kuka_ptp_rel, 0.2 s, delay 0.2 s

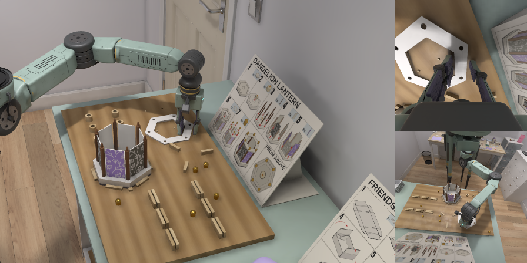R joints -26 97 89 83 85 92 80, 789 -152 37, 2 2 -100, 68 -74 -1, 37. Torso joints 608. Base. Camera -122 -1272 1054, 53 62 -58, 78 -62 5

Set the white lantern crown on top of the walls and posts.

GRIP(0.1)
